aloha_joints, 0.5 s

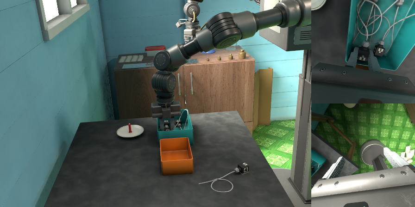R joints 121 19 -127 117 -55 15 -146, 471 -171 253, 0 0 -100, -52 -86 0, 110. L joints 87 19 -129 50 -56 23 -142, 651 324 61, 0 0 -100, -100 2 0, 27. Torso joints 802. Base. Camera 702 1538 685, -1 -92 -38, -100 4 -8
[1.524, 0.333, -2.257, 0.875, -0.971, 0.395, -2.483, 0.24, 2.108, 0.338, -2.220, 2.039, -0.953, 0.259, -2.553, 1.00, 0.802, 0.000, 0.000, 0.000]

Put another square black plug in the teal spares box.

[1.448, 0.296, -2.280, 0.781, -0.916, 0.404, -2.494, 0.37, 2.108, 0.337, -2.219, 2.038, -0.953, 0.260, -2.553, 1.00, 0.802, 0.000, 0.000, 0.000]
